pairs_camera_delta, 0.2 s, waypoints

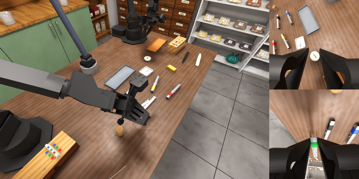R 19 90 505, 42 30 85, -75 -42 52, 14. L 51 -313 766, -26 89 38, -46 -46 76, 24. Camera 539, 0 -65 -76

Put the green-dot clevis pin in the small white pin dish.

R: position x=-11 y=+41 z=-17 rotation rx=+2.3 ry=+2.4 rz=+9.0 grip=-10 | L: grip=-1
